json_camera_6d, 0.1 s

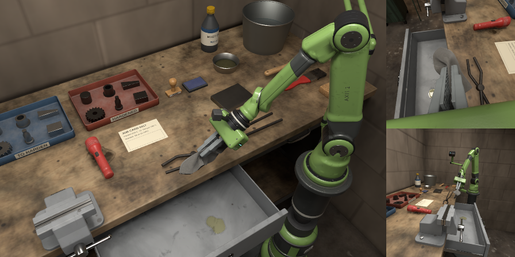R 17 76 957, -71 65 25, -51 -73 45, 6. Camera 1772, 0 -69 -72
{"arm": {"position": [0.017, 0.076, 0.957], "rotation": [-0.479, -0.191, -0.857, -0.509, -0.734, 0.449], "gripper": 0.006}}

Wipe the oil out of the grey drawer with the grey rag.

{"arm": {"position": [0.030, 0.121, 0.941], "rotation": [-0.447, -0.110, -0.888, -0.622, -0.675, 0.397], "gripper": 0.006}}
